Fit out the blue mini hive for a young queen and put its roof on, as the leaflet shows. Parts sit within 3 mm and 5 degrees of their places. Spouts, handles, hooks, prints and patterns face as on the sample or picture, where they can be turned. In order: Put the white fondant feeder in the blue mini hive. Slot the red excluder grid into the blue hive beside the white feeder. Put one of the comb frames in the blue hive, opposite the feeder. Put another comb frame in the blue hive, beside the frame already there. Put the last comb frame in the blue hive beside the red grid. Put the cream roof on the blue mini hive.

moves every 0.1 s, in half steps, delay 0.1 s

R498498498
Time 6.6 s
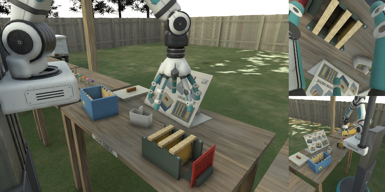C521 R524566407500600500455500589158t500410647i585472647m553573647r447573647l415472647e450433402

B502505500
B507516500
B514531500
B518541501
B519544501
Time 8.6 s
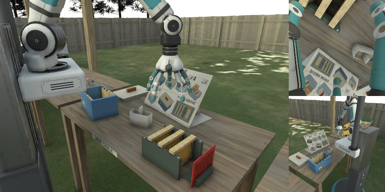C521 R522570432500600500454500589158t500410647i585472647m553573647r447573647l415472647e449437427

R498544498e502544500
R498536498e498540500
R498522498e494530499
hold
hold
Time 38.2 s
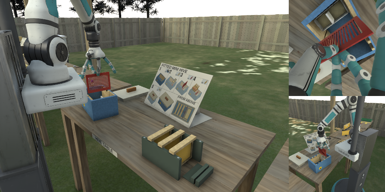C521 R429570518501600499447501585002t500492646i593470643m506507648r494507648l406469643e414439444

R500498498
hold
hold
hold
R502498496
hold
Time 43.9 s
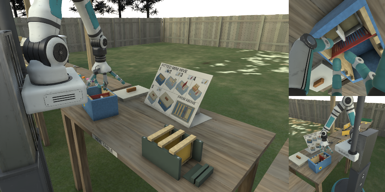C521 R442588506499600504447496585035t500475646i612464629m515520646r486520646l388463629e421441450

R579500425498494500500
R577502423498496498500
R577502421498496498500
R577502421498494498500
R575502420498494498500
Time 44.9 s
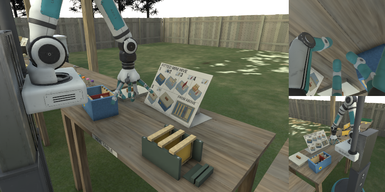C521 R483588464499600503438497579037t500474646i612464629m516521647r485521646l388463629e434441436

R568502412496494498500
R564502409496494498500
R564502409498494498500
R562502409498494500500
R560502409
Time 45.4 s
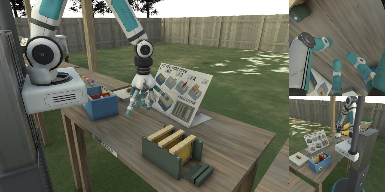C521 R500589440499600502434498575037t500474646i612464629m516521647r485521646l388463629e443443429

R560504409498496498500
R556510415498496498500
R549518426
R533524451498498500500
R516526473
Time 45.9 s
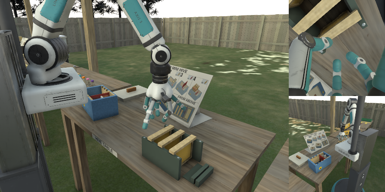C521 R514593420499600501432499573037t500474646i612464629m516521647r485521646l388463629e454448422

R505516490498500498500
hold
hold
hold
hold
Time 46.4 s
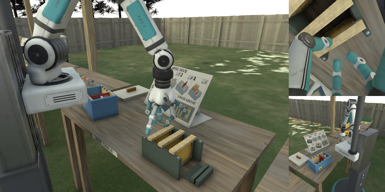C521 R515595419500600500432500573037t500474646i612464629m516521647r485521646l388463629e456449422

hold
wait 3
R496516500
R496532500
R498540500
R498540500
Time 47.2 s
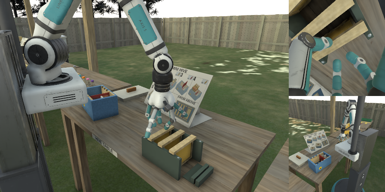C521 R515601419500600500432500573037t500474646i612464629m516521647r485521646l388463629e460452421

R498532500
R498522500
R498510500
hold
hold
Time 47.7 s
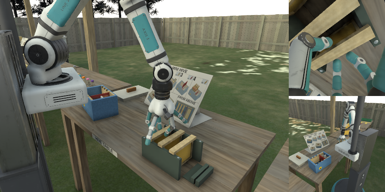C521 R515606419500600500432500573037t500474646i612464629m516521647r485521646l388463629e464455421

Rt500503500m498497500r501497500
Rt500505500m497496500r502496500
Rm497496500
Rt500505500m497496500r503496500
Rt500505500m497496500r503496500
Rt500505500m497496500r503496500
Rt500499500m499499500r502498500
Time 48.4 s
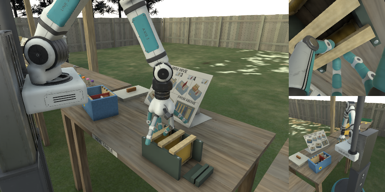C521 R515606419500600500432500573024t500481647i612464629m512516647r488516647l388463629e464455421

Rt500503498i500500501m498497498r502498498l501500501
Rt500506496i498501502m497495497r502496497l506502505
Ri494502505
Rt500507497i493502506m498496498l506502505
Ri494502505l506502505
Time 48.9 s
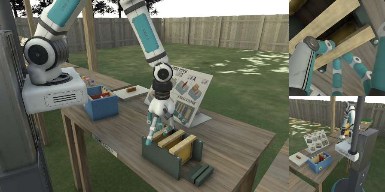C521 R515606419500600500432500573022t500481646i605466636m510515647r489515646l393465634e464455421

Rl506502505
Ri499500501m499495498r501496499l506502504
Rl506502504
R498490498
R498472498r500495498l505502503
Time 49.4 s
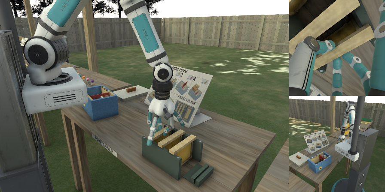C521 R515606419500600500432500573022t500481646i602467639m511515647r489516646l401468640e464455421

R498450500
R496434500
R498424500l503501501
R498422498
R498422500
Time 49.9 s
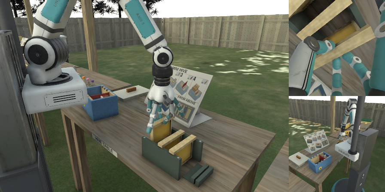C521 R515589419500600500432500573022t500481647i602467638m511515647r489515646l407470643e451446422

R498422500
R493426507m500495498
R482432520
R464444541
R448464562
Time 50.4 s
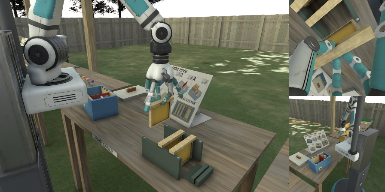C521 R511570424500600500432500574022t500481647i602467638m511515647r489515646l407470643e434440424

R437482575500502500500
R433492580
R430496582502504502500
R430500584502504502500
R430502584502504500500
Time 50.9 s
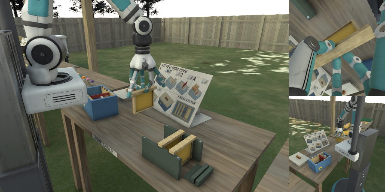C521 R493568446500600500434500575022t500481647i602467638m511515647r489515646l407470643e420437426

R430500584502504500500m501495498r499496499
R430500584502506502500
R432500584
R432502584502504500500
R432500586502504500500
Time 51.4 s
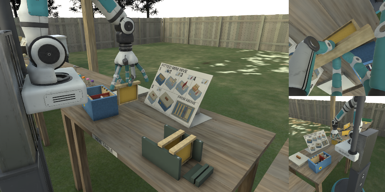C521 R474568469501600499437501578022t500481647i602467638m511515646r489515646l407470643e413437425

R430500586502504502500
R430500584502506502500
R432500584
R432500586502504500500
R432500586502504502500
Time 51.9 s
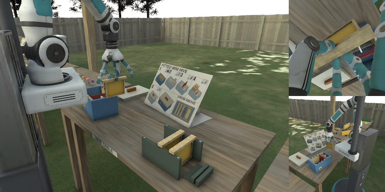C521 R455568493501600499441501581022t500481647i602467638m511515646r489515646l407470643e414437430

R432500584502504502500
R432500584502504502500
R430500584502506500500
R430500586
R432500586502504502500
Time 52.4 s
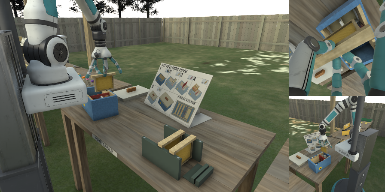C521 R436569516501600499444501583022t500481647i602467638m511515646r489515646l407470643e415439442

R432502584502504502500
R434504584502504502500
R437506579502504502500
R441510573
R450512560502502500500
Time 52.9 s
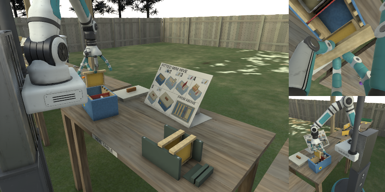C521 R418570538500600499447501585022t500481647i602467638m511515646r489515646l407470643e413444458

R466512541
R482508522
R493502507
R498500498
hold
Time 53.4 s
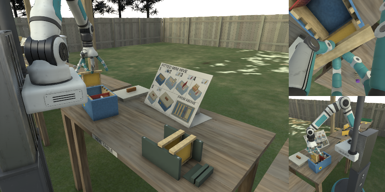C521 R413573544500600500448500585022t500481647i602467638m511515646r489515646l407470643e411446464

hold
hold
hold
R502498496
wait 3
R500504498500500498500
